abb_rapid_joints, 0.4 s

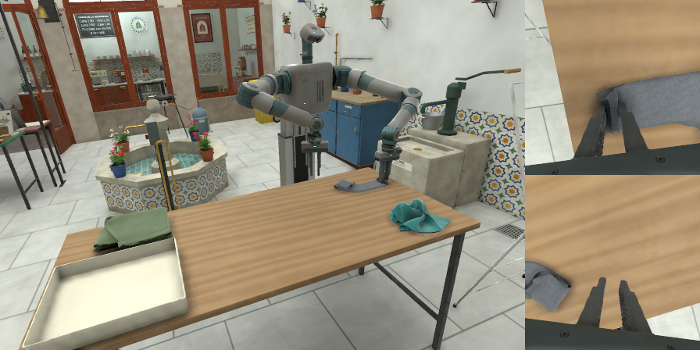R joints 94 42 -120 116 -100 64 -75, 517 -222 118, 0 1 -100, -49 -87 -1, 24. L joints 72 34 -103 95 74 -65 65, 583 163 15, 0 -8 -100, 0 -100 8, 23. Torso joints 788. Base. Camera 1775 -960 728, -87 31 -39, 37 93 -7
T_ROB_R: MoveAbsJ [94.0,42.3,-120.1,116.2,-100.1,63.7,-74.9], vmax, fine, tool0;
T_ROB_R: g_MoveTo 24.0;
T_ROB_L: MoveAbsJ [72.2,34.4,-102.7,95.2,73.9,-65.0,65.0], vmax, fine, tool0;
T_ROB_L: g_MoveTo 23.3;
Set_torso [787.6];
Set_base [0.0,0.0,0.0];

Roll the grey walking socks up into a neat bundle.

T_ROB_R: MoveAbsJ [94.0,42.3,-120.1,116.1,-100.0,63.8,-75.0], vmax, fine, tool0;
T_ROB_L: MoveAbsJ [72.0,33.8,-102.6,95.0,73.8,-65.0,65.4], vmax, fine, tool0;
T_ROB_L: g_MoveTo 15.5;
Set_base [0.1,0.1,0.0];
